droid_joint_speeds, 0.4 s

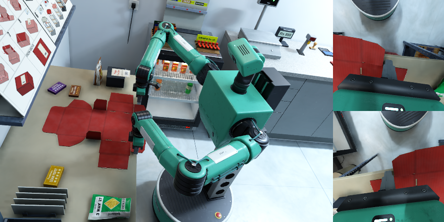R joints 115 65 -123 129 -89 80 -105, 434 -317 38, -3 -7 -100, 25 97 -8, 0. L joints 98 25 -103 106 -87 83 -114, 528 57 39, 2 7 -100, 24 97 7, 0. Torso joints 547. Base. Camera 804 818 1052, -33 -67 -66, -94 28 20

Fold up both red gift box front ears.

[-0.08, 0.12, 0.05, 0.03, -0.02, -0.23, -0.07, 1.00, -0.11, 0.07, 0.08, 0.00, 0.03, -0.16, -0.07, 1.00, 0.001, 0.000, 0.000, 0.000]
